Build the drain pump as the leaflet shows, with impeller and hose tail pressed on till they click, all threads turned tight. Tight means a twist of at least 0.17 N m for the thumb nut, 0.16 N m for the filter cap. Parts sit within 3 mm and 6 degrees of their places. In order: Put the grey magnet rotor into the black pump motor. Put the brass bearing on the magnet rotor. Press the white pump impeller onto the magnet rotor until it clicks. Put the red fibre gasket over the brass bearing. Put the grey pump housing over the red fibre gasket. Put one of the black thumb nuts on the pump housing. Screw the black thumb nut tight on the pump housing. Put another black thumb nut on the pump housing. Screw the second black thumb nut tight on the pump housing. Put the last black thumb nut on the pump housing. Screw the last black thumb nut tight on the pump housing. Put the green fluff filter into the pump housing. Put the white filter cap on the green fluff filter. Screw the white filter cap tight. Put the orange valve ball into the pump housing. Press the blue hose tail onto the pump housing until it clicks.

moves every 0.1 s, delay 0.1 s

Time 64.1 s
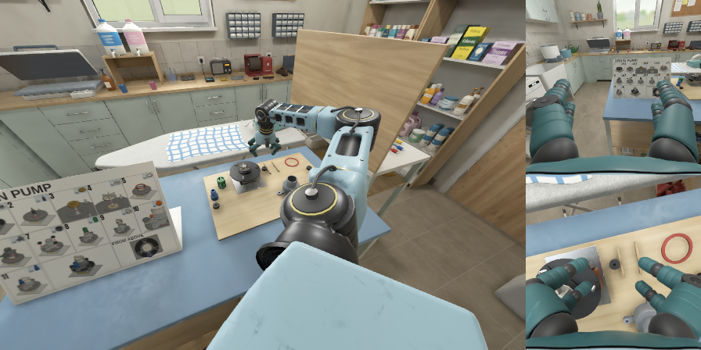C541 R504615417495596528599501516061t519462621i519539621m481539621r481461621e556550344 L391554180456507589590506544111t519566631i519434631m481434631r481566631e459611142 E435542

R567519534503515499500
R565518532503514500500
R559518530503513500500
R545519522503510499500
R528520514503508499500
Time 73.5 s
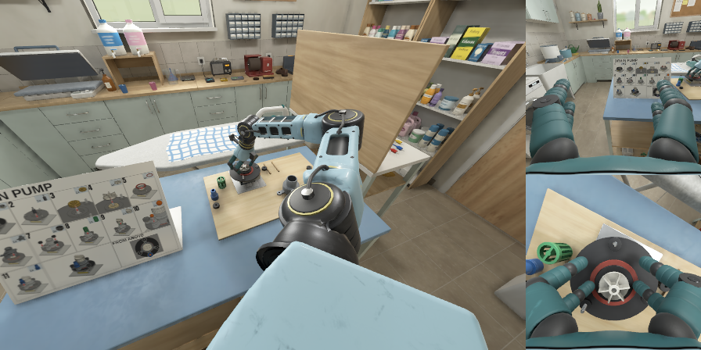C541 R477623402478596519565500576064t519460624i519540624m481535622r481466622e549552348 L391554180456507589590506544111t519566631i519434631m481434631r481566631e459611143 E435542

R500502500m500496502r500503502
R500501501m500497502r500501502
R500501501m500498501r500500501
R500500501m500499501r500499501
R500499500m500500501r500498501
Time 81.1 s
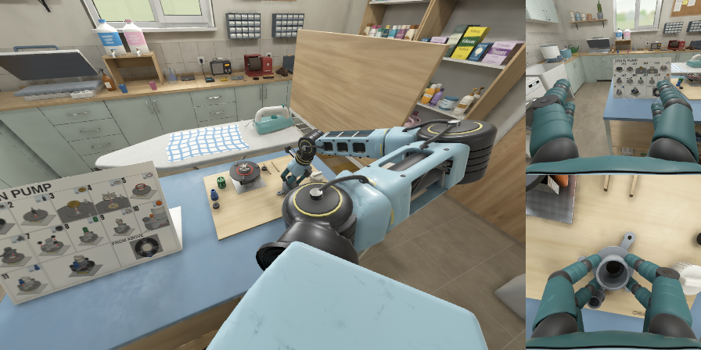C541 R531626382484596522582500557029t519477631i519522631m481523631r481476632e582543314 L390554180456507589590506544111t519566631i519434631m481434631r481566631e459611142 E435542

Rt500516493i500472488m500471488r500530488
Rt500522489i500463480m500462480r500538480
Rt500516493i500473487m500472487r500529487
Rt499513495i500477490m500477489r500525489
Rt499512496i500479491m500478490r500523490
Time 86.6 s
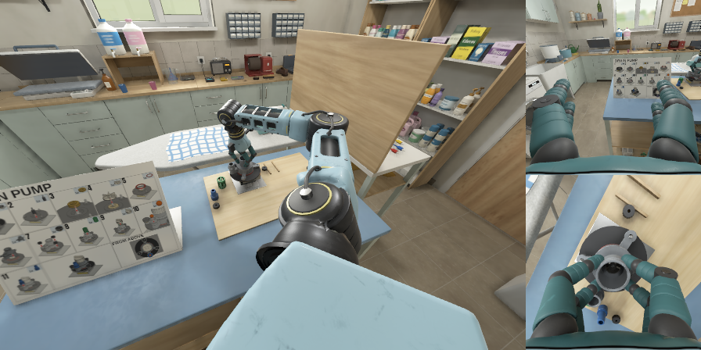C541 R481612398511598517582500443021t519481629i519518630m481519631r481480631e541555351 L391554180456507589590506544111t519566631i519434631m481434631r481566631e460611142 E435542

hold
Rt500509497i501483494m501482493r501518493
Rt500499500i500499500m500499500r500499500
Rt500498500i500502500m500502500r500498500
Rt500496500i500504500m500504500r500497500
Rt500493501i500508500m500509500r500494500
Rt499492501i500509500m500509500r500493500
Rt499495501i500508500r500493500
Ri500504500m500503500r500497500
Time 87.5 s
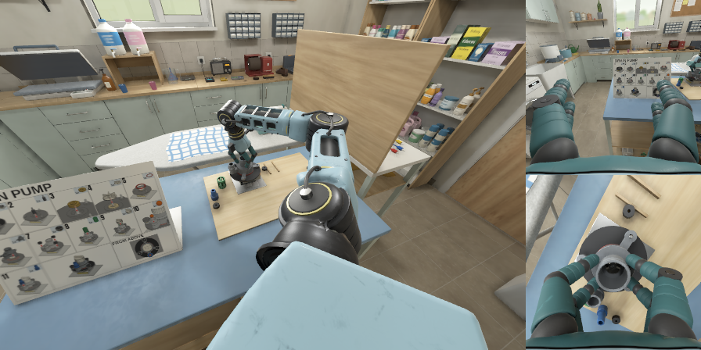C541 R481612398512598517582500443037t519473630i519526631m481527631r481473631e541555351 L391554180456507589590506544111t519566631i519434631m481434631r481566631e460611142 E435542

Ri500501500
Rr500501500
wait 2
R500488499
R501475499499502501500
R501459500498506502500
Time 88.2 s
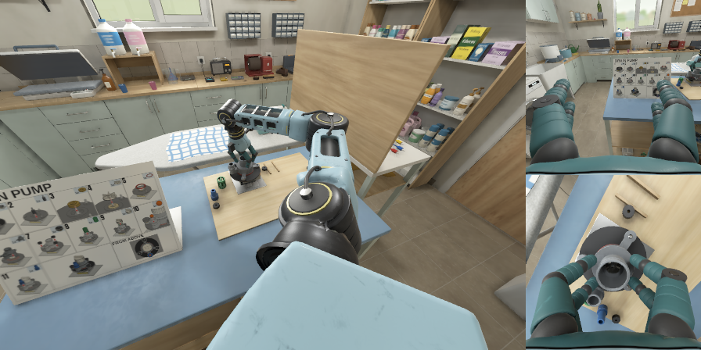C541 R481610398512598517582500443042t518471631i519529631m481529631r481471631e541555350 L391554180456507589590506544111t519566631i519434631m481434631r481566631e460611142 E435542

R503451501497512503500
R513465509496517504500
R525487517494521505500
R535515524494522505500
R540535527495520505500
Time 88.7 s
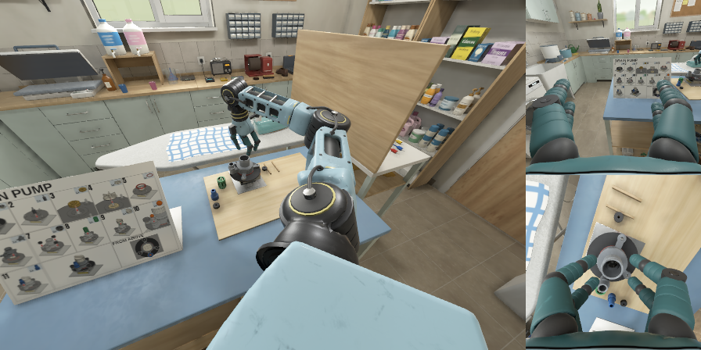C541 R486598402509599509569500428042t518471631i519529631m481529631r481471631e541554351 L391555180456507589590506544111t519566631i519434631m481434631r481566631e460611142 E435542

R542546528496519505500
R542550528497518505500
R540548526498517505500
R536545523499515505500
R527538517500512504500
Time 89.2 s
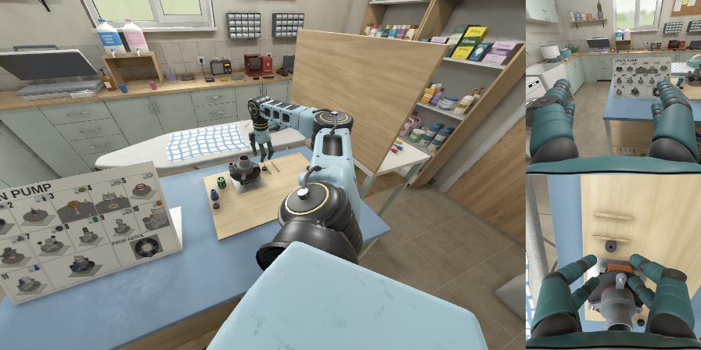C541 R501617412503600501548499412042t518471631i519529631m481529631r481471631e543554350 L391554180456507589590506544111t519566631i519434631m481434631r481566631e459611142 E435542

R517531510500508503500
R508520504
hold
hold
R501500499
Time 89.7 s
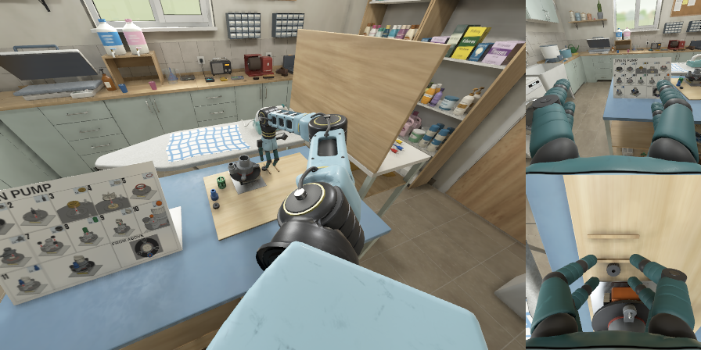C541 R507627416500600500540500408042t518471631i519529631m481529631r481471631e542556350 L391554180456507589590506544111t519566631i519434631m481434631r481566631e459611142 E435542

R501499499
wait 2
R501510498500501499500t500503499i500495499m500495499r500505499
R501520498t500515496i500477494m500476493r500524493
R501525498t500504499i500494499m500493499r500507499
R500521499t500516495i500476491m500476491r500524491
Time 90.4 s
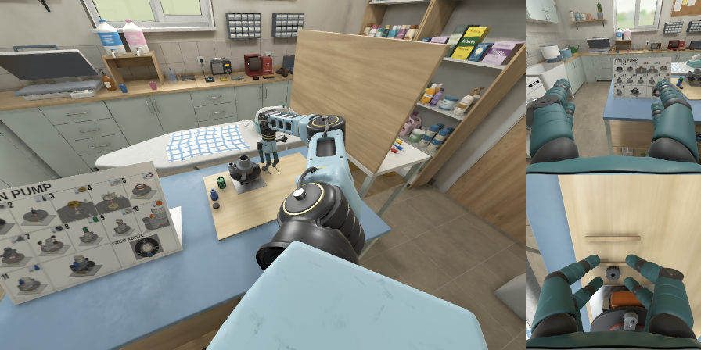C541 R507631416500600500539500408024t518479629i519519629m481519629r481482629e542557350 L391554180456507589590506544111t519566631i519434631m481434631r481566631e459611142 E435542

R501513499t500495503i500509503m500509503r500490503
Ri500509503m500510503
Rm500514505r500484505
Rt500496501r500486504
Rm500503501
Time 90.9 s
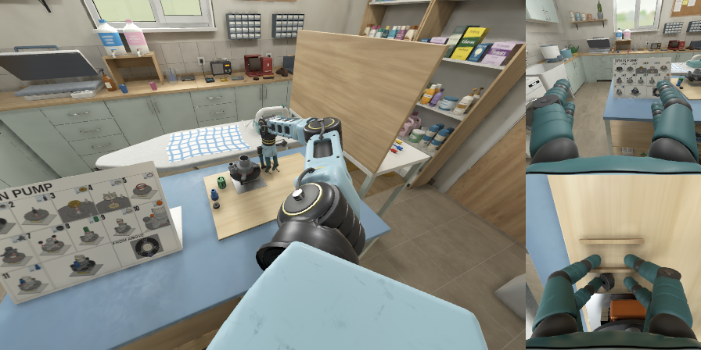C541 R507635416500600500539500408031t518476631i519523631m481525631r481474631e540559351 L391555180456507589590506544111t519566631i519434631m481434631r481566631e460611142 E435542

Rr500497501
R500498498m500499500r500503500
Rm500499499r500504499
Rr500505499
hold
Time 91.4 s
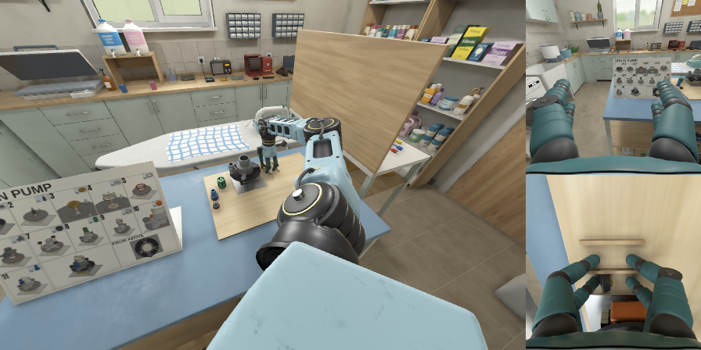C541 R507636416501600500539500408033t518475631i519524631m481526631r481472632e540559351 L391554180456507589590506544111t519566631i519434631m481434631r481566631e459611142 E435542

R500499499
R500499499
hold
R500499499
hold
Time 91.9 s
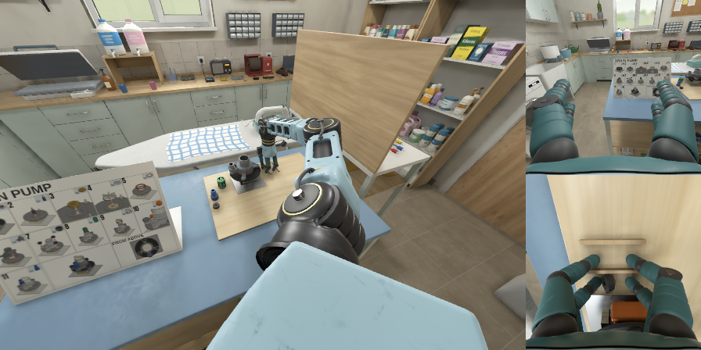C541 R507636416501600500539500408033t518475631i519524631m481525631r481475631e540559351 L391554180456507589590506544111t519566631i519434631m481434631r481566631e459611142 E435542

hold
R501489499
R501478499
R501471499
R501471499
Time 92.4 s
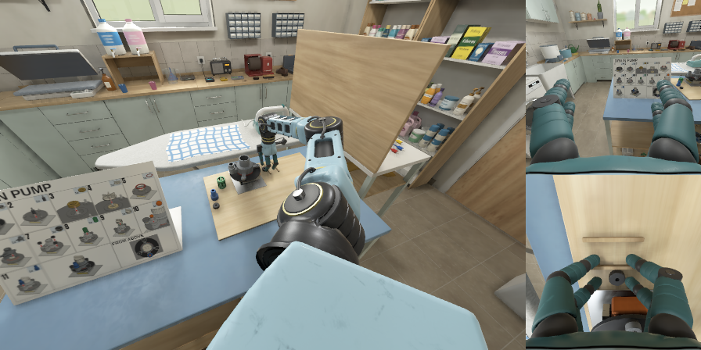C541 R507632416500600500539500408033t518475631i519524631m481525631r481475631e541558350 L391554180456507589590506544111t519566631i519434631m481434631r481566631e460611142 E435542

R500479499
hold
R501496499
hold
hold
hold
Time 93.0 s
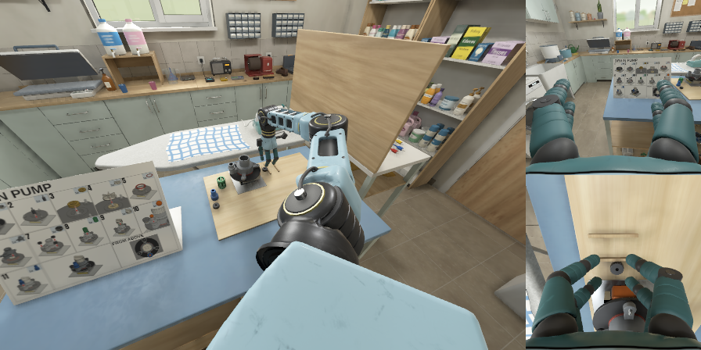C541 R507626416501600500539500408033t518475631i519524631m481525631r481475631e542556350 L391554180456507589590506544111t519566631i519434631m481434631r481566631e459611142 E435542

hold
hold
hold
R501499498
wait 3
R501490499
R501483499
R502486496
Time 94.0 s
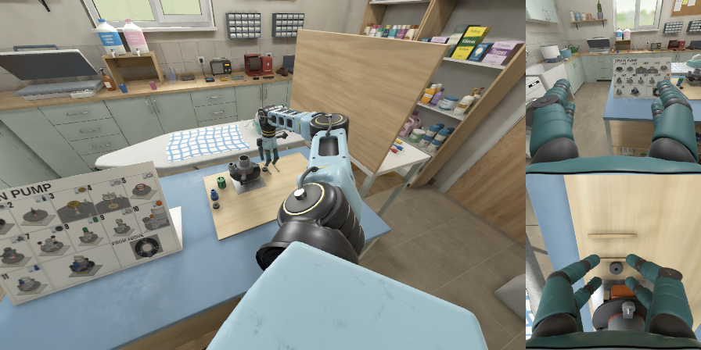C541 R507625416501600500539500408033t518475631i519524631m481525631r481475631e543556350 L391554180456507589590506544111t519566631i519434631m481434631r481566631e459611142 E435542

R502497494
R502510493500500501500
R502516496
R501513497
hold
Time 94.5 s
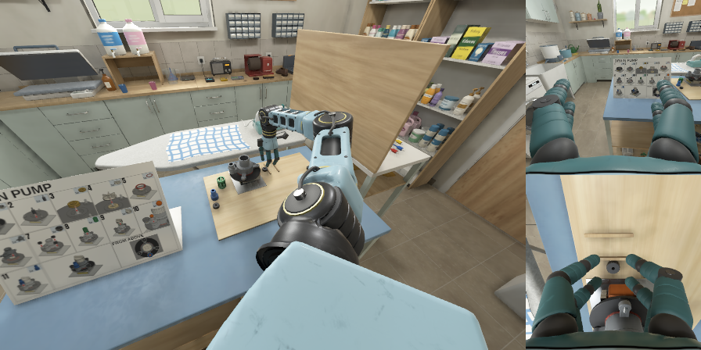C541 R507626415500600500539500408033t518475631i519524631m481525631r481475631e544554349 L391554180456507589590506544111t519566631i519434631m481434631r481566631e459611142 E435542

hold
R501500499
hold
hold
R500499499
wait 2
R500510499
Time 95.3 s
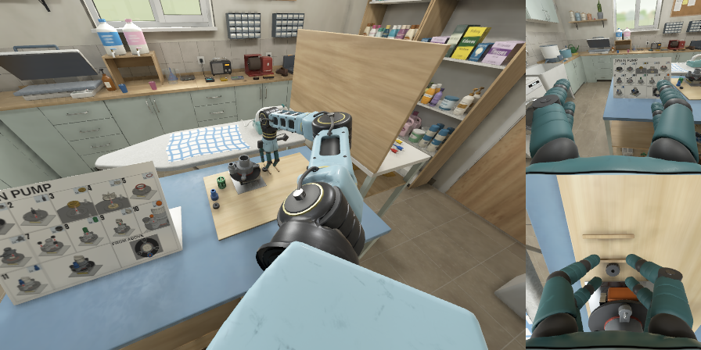C541 R507627414500600500539500408033t518475631i519524631m481525631r481475631e544555349 L391554180456507589590506544111t519566631i519434631m481434631r481566631e459611142 E435542

R500521499
R500525499
R500522499
R500513499
R501506499
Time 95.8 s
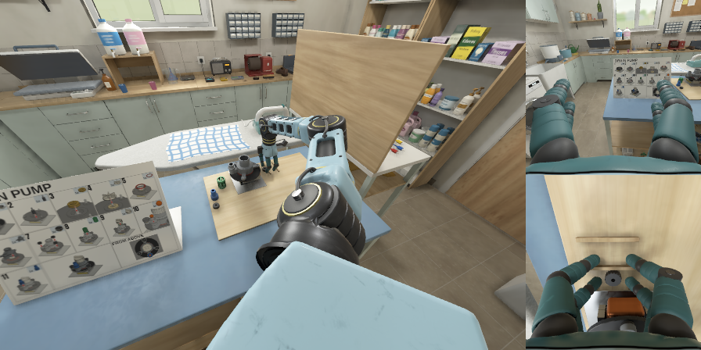C541 R507635414500600500539500408033t518475631i519524631m481525631r481475631e542557350 L391554180456507589590506544111t519566631i519434631m481434631r481566631e459611142 E435542

hold
hold
hold
Rt500506500i500496500m500496500r500505500
R501499499
Rt500506500i500496500m500496500r500505500
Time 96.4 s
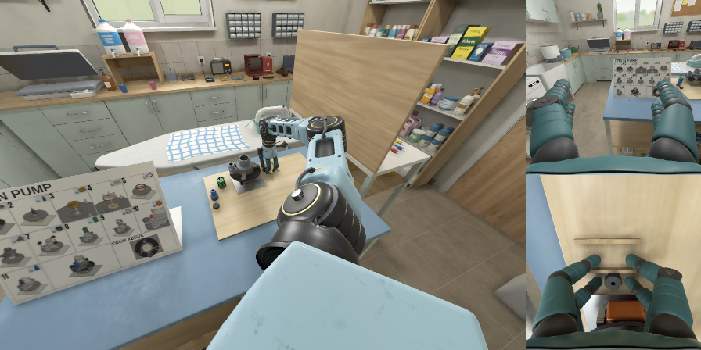C541 R507636414500600500539500408029t518477631i519523631m481524631r481477631e542558350 L391554180456507589590506544111t519566631i519434631m481434631r481566631e459611142 E435542

Rt500505500i500496500m500496500r500505500
R501499499i500496500m500496500r500504500
Ri500496500m500496500
Rt500502499i500498499m500498499r500503499
Rt501500500i500499500m500497500r500502500
Rm500496500r500503500
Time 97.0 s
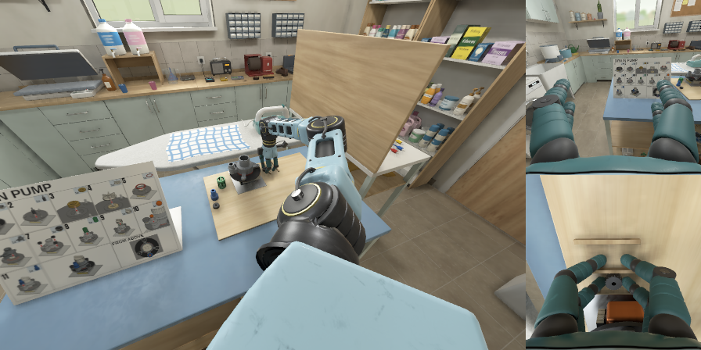C541 R507636414500600500539500408017t519484631i519517630m481519631r481482631e542558350 L391554180456507589590506544111t519566631i519434631m481434631r481566631e459611142 E435542

Rt500499500
Rm500495500
Rr500504499
Rm500495499
Rm500494499
Rr500505498
Rm500494498
Rm500494498
Rr500506498
R501494499500499500500m500494498
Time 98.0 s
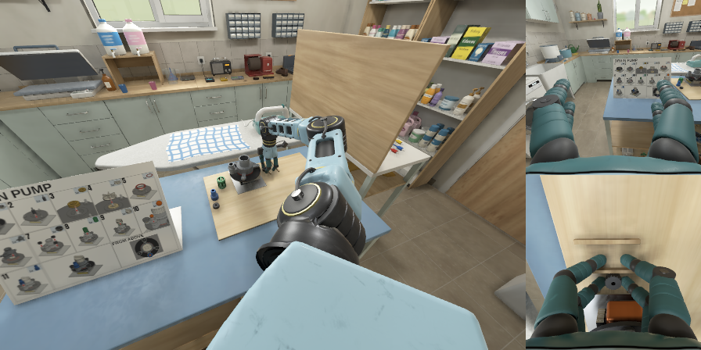C541 R507636414500600500539500408017t518483631i519517631m481518632r481481632e542558350 L391554180456507589590506544111t519566631i519434631m481434631r481566631e459611142 E435542

R501484499500497500500m500493498r500507498
R498472497500492500500
R492463493500484500500m500493497r500508497
R485457489500477499500
R480453486500472500500
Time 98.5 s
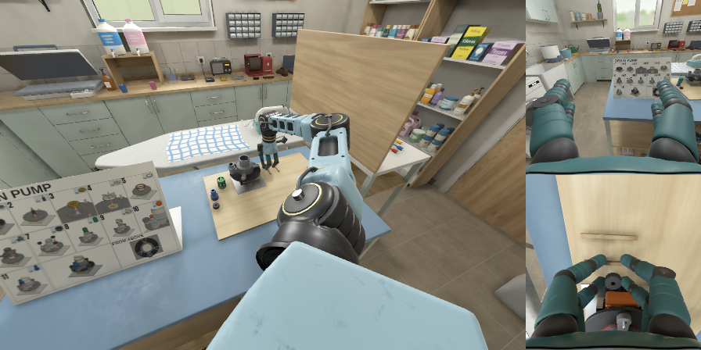C541 R507629414500600500546500411017t518483631i519517631m481518632r481481631e544555349 L391554180456507589590506544111t519566631i519434631m481434631r481566631e459611142 E435542

R478452484500470500500m500492497r500508497
R479454485500471500500r500509498
R483466487500475500500
R488484491499482500500m500491497
R494497494499488500500
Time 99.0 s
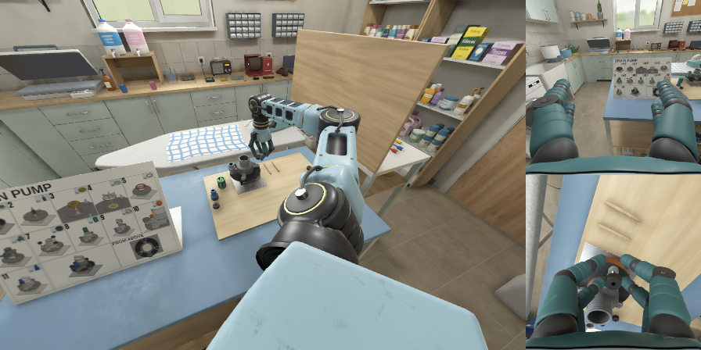C541 R498611409500600501577500436017t518483631i519517631m481518631r481482631e546552349 L391554180456507589590506544111t519566631i519434631m481434631r481566631e460611142 E435542

R497502497r500510497
hold
Rm500490497
hold
Rr500511496
R501499499
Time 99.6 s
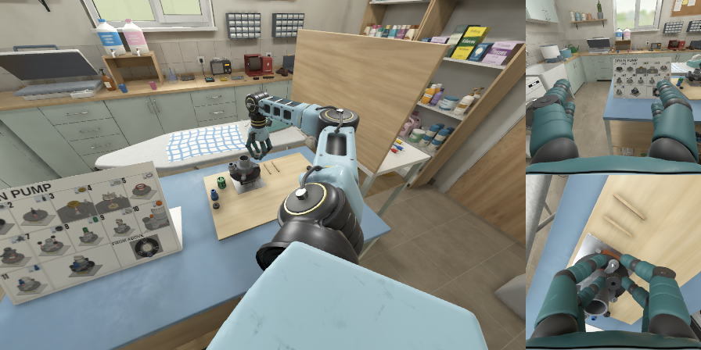C541 R496610407500600500583500444017t518483631i519517631m481518631r481482632e546552349 L391554180456507589590506544111t519566631i519434631m481434631r481566631e459611142 E435542

Rm500489497
Rr500511496
hold
R501500499
R501507499m500488496r500512496
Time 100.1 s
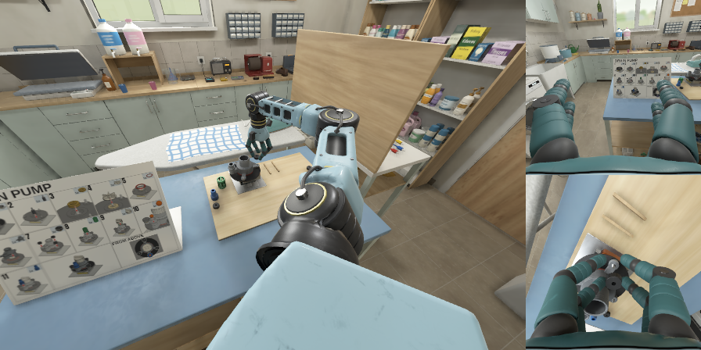C541 R496610407500600500583500444017t518483631i519517631m481518632r481482631e546552349 L391554180456507589590506544111t519566631i519434631m481434631r481566631e459611142 E435542

R501514499
R501517499
R501517500m500487496
R501514499
R501510499501501501500m500487495
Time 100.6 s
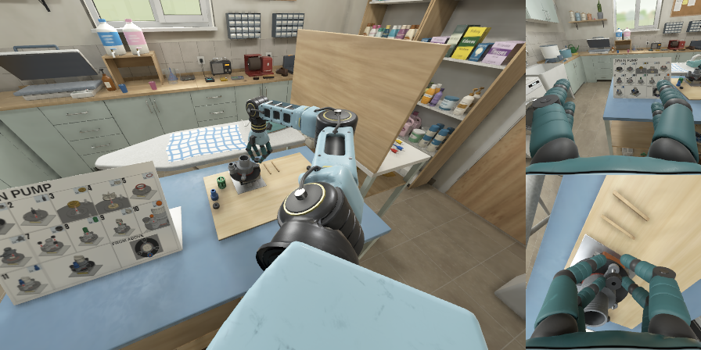C541 R497615408500600500583500444017t518483631i519517631m481518632r481483631e545553349 L391554180456507589590506544111t519566631i519434631m481434631r481566631e459611142 E435542

R501506499
R501502499m500486495r500513495
R501500499500500500500
hold
hold
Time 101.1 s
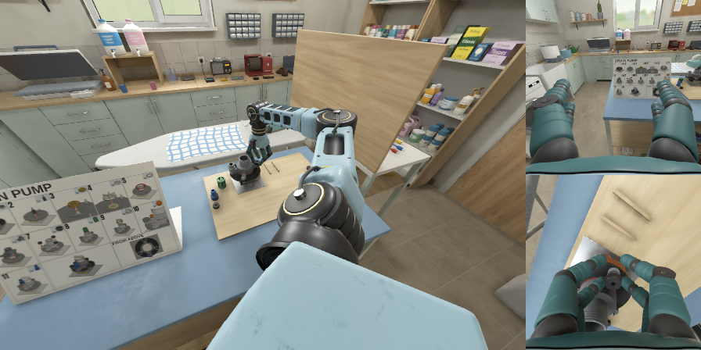C541 R497618408499600500582501443017t518483631i519517631m481517631r481482631e545553349 L391554180456507589590506544111t519566631i519434631m481434631r481566631e459611142 E435542

Rm500486495r500514495
R502500498500508500500
R504501497500524500500
R505501495500538500500
R505500493500547500500m500485495r500515495
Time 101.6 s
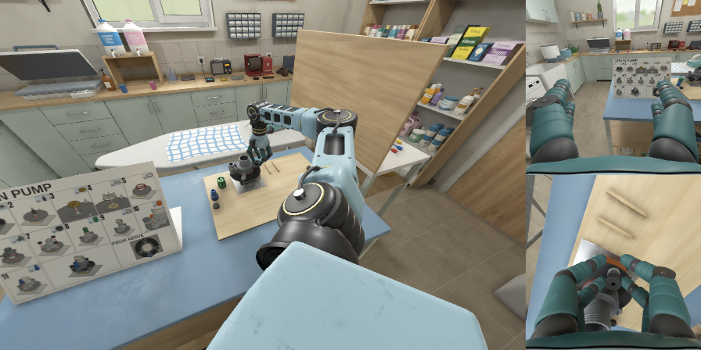C541 R497618407500600500574500432017t518483631i519517631m481517631r481482631e546553349 L391554180456507589590506544111t519566631i519434631m481434631r481566631e460611142 E435542

R505500492500550500500
R504500492500551500500
R503501491500551500500
R502500491500550500500
R501500492500542500500r500516494
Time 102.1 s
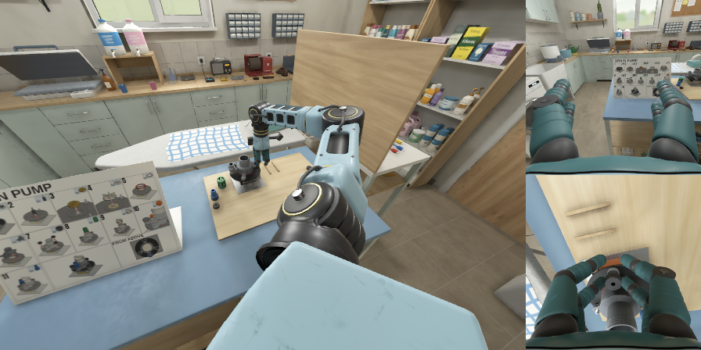C541 R499618404500600501512501401017t518483631i519517631m481517631r481482631e548550348 L391554180456507589590506544111t519566631i519434631m481434631r481566631e459611142 E435542

R501500495500527500500
Rm500485494
Rr500517494
hold
hold
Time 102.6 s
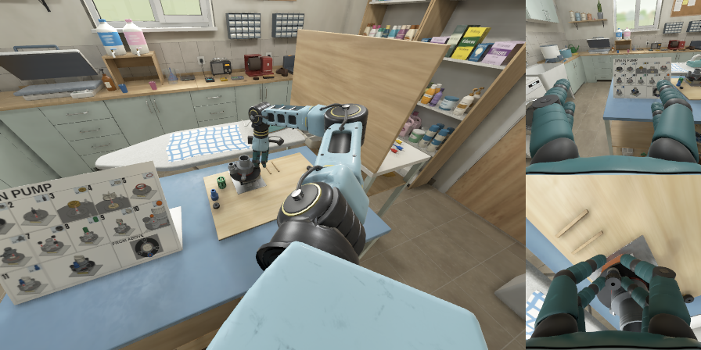C541 R499618403500600501482501402017t518483631i519517631m481517631r481482631e550549347 L391554180456507589590506544111t519566631i519434631m481434631r481566631e460611142 E435542

Rt500495500i500505500m500490495r500512494
Rm500491495
Rr500511494
R501500499m500492496r500510495
R501499499500497500500m500492497r500509496
R501495501500482500500m500493497r500509497
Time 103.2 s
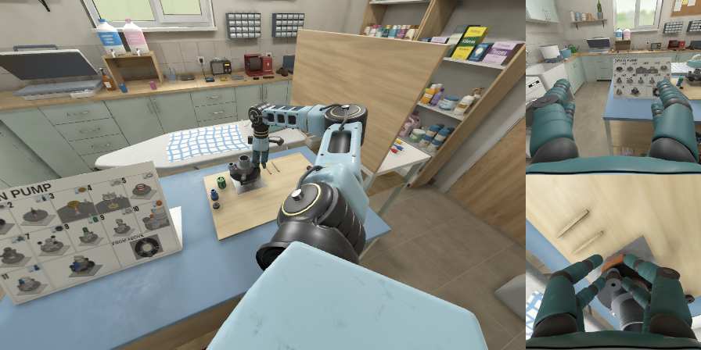C541 R499619403500600501482501402027t518479631i519522631m481518630r481482630e550549347 L391554180456507589590506544111t519566631i519434631m481434631r481566631e460611142 E435542

R501491504500465500500m500494498r500508497
R500487507500448500500r500508498
R498485508500441500500m500495499r500507498
R498488505500454500500m500495499
Rm500499500r500502499
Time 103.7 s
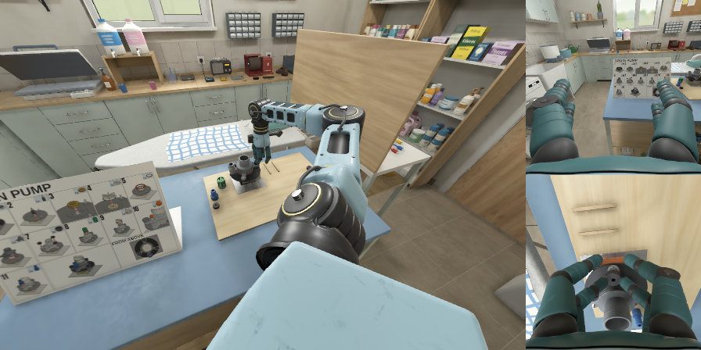C541 R498615405500600500538500407027t518478631i519522631m481515629r481486629e548550348 L391554180456507589590506544111t519566631i519434631m481434631r481566631e459611142 E435542

Rm500505502r500494502
R500499500m500507502r500491503
hold
Rm500504501
hold
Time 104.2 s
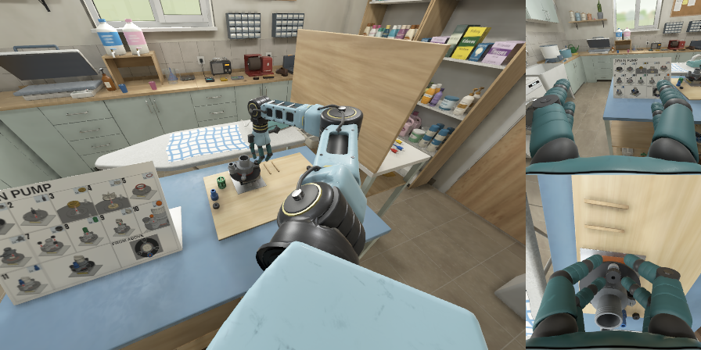C541 R498614406500600500551500414027t518478631i519522631m481520631r481480631e547551348 L391554180456507589590506544111t519566631i519434631m481434631r481566631e459611142 E435542

hold
R499499501500482500500t500505500i500496500m500495500r500505500
R497499503500465500500
R495499505500451500500i500496500m500495500r500505500
R493499504501447500500t500504500i500496500m500496500r500504500
R493499503501445500500i500496500
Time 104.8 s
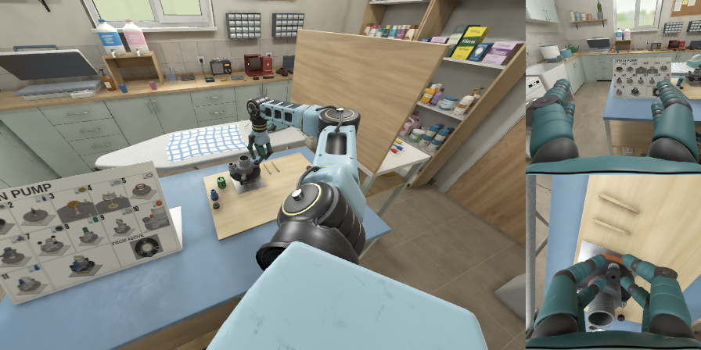C541 R497614407500600500574500433019t518483631i519519631m481517631r481483631e546552349 L391554180456507589590506544111t519566631i519434631m481434631r481566631e459611142 E435542

R493499502501448500500t500503499i500496499m500495498r500505498
R495499501500462500500t500509497i500486495m500485494r500515494
Rt500503499i500496499m500496499r500504499
R499502500t500506497i500490496m500490496r500510496
R501505499501502500500t500495502i500506503m500507503r500493503
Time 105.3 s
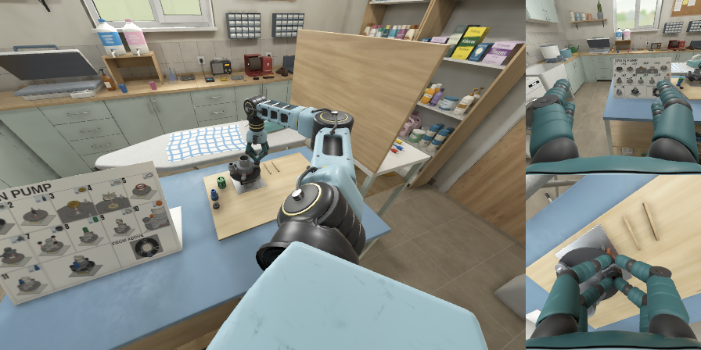C541 R494614408500600500599500489002t518491629i519509628m481507628r481493628e543554350 L391554180456507589590506544111t519566631i519434631m481434631r481566631e460611142 E435542

R505505498501523500500
R508503496500547501500i500507503
R510503494500565501500t500498501m500507503r500493503
R511503493500574500500m500507503r500492503
R509503491500576500500m500508503r500492503
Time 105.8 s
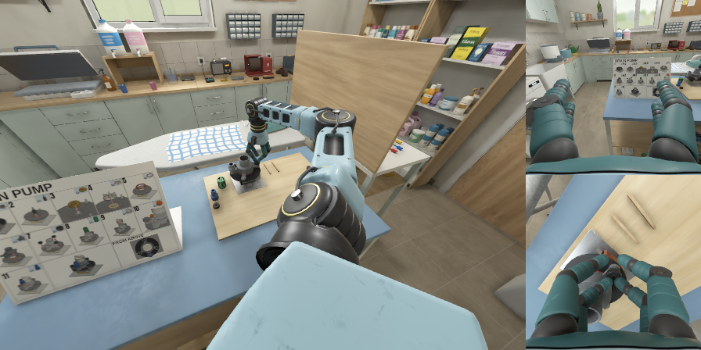C541 R496615408499600500588501453011t518486631i519514631m481509629r481491629e545553350 L391555180456507589590506544111t519566631i519434631m481434631r481566631e459612142 E435542

R508503489500577500500m500509503r500491503e512494496
R505503488499577500500m500510503r500491503
R503503488499577500500r500490503
R500503488499578500500m500503501
R499503489499574499500m500498499r500490503
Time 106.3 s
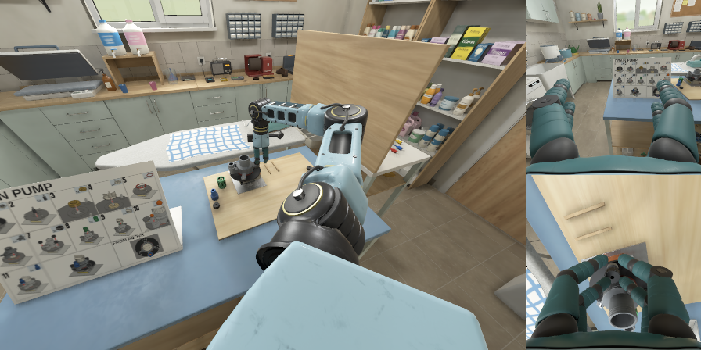C541 R498615404499600501501501400012t518486631i519514631m481517632r481488630e550549348 L391554180456507589590506544111t519566631i519434631m481434631r481566631e459611142 E435542

R499500492499554499500m500496499
R500497496499526500500
R503497502499488500500
R504497506499457500500r500502500
R504498509500436499500r500506499
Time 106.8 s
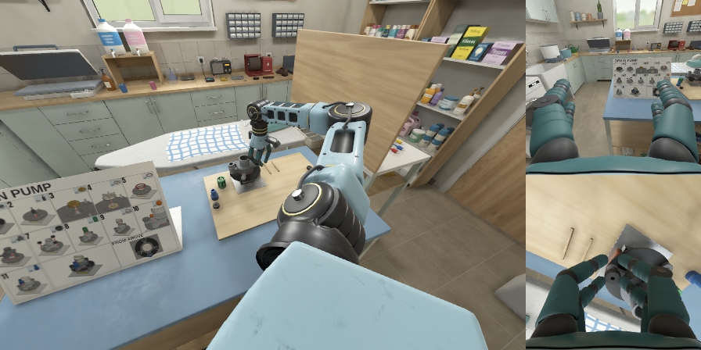C541 R498614401500600501443501418012t518486631i519514631m481515631r481480633e551548346 L391554180456507589590506544111t519566631i519434631m481434631r481566631e459611142 E435542

R502499510500427499500r500506498
R499499511500424500500
R497499511500424500500r500502499
R495499510501424500500
R494499508501424500500
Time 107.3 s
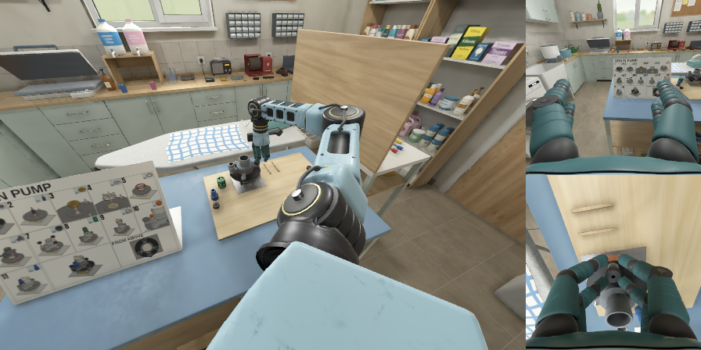C541 R498614405500600500536500407012t518486631i519514631m481514631r481485631e548550348 L391554180456507589590506544111t519566631i519434631m481434631r481566631e459611142 E435542

R492499506501424500500
R491500504501428500500
R493503502501447500500
R497505501501474500500
R503505499500513500500
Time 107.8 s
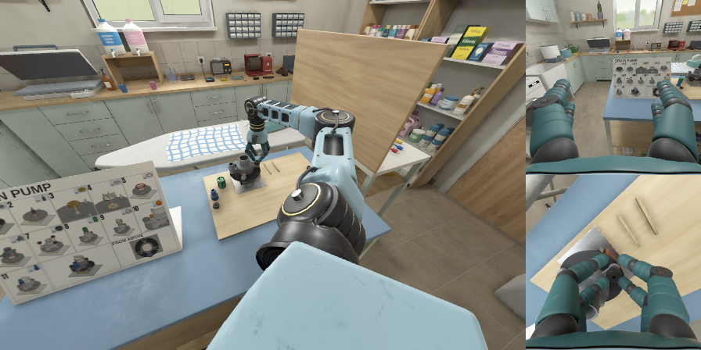C541 R495614408500600500598500481012t518486631i519514631m481514631r481486631e544554350 L391554180456507589590506544111t519566631i519434631m481434631r481566631e459611142 E435542

R508503497500544500500
R510502495500565500500
R510502492500574500500
R509502490500577500500r500501500
R507502489500577500500m500501501e512492495
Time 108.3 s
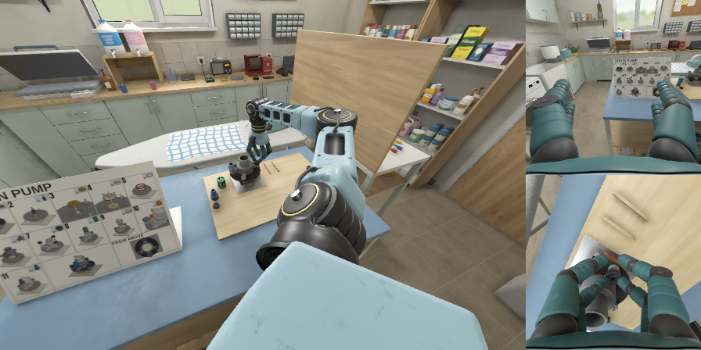C541 R497615408500600500576500436012t518486631i519514631m481513631r481485631e546552349 L391554180456507589590506544111t519566631i519434631m481434631r481566631e459611142 E435542

R504502487500577500500e511494495
R502502487500578500500
R499502487500578500500
R497502488499574500500m500502501r500502500
R497502491499553500500
